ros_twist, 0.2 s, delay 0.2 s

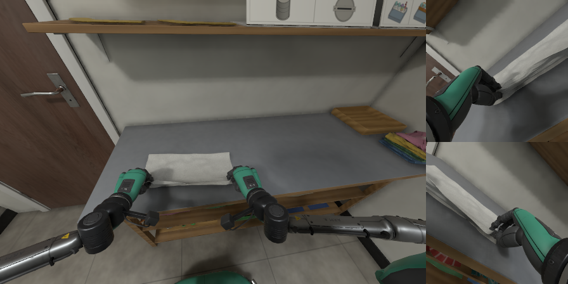R 424 -140 827, 50 5 -86, 86 7 50, 0, tips 17 49 120, 28 54 125, 4 53 125, -13 49 121, -27 51 109. L 459 163 824, 49 -6 -87, -86 13 -50, 0, tips 14 -41 124, 21 -53 126, 3 -50 126, -13 -47 122, -28 -49 109. Base. Head -9 34. Camera 151 -13 1281, 72 -12 -68, -15 -99 2

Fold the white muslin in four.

right_twist: {linear: {x: -0.011, y: -0.003, z: -0.005}, angular: {x: -0.02, y: 0.14, z: 0.00}}
right_gripper: {position: 0.023}
right_thumb: {thumb_x: -0.003, thumb_y: -0.100, thumb_z: 0.028}
right_index: {index_x: 0.001, index_y: 0.073, index_z: 0.015}
right_middle: {middle_x: 0.002, middle_y: 0.050, middle_z: 0.010}
right_ring: {ring_x: 0.000, ring_y: 0.017, ring_z: -0.002}
right_little: {little_x: 0.003, little_y: 0.042, little_z: -0.003}
left_twist: {linear: {x: -0.008, y: 0.005, z: -0.004}, angular: {x: 0.01, y: 0.12, z: 0.04}}
left_gripper: {position: 0.022}
left_thumb: {thumb_x: -0.003, thumb_y: 0.109, thumb_z: 0.022}
left_index: {index_x: 0.001, index_y: -0.071, index_z: 0.005}
left_middle: {middle_x: -0.002, middle_y: -0.051, middle_z: 0.004}
left_ring: {ring_x: 0.000, ring_y: -0.031, ring_z: -0.002}
left_little: {little_x: 0.005, little_y: -0.048, little_z: -0.003}
cmd_vel: {linear: {x: 0.000, y: 0.000}, angular: {z: 0.00}}
head: {pan: 0.00, tilt: 0.00}
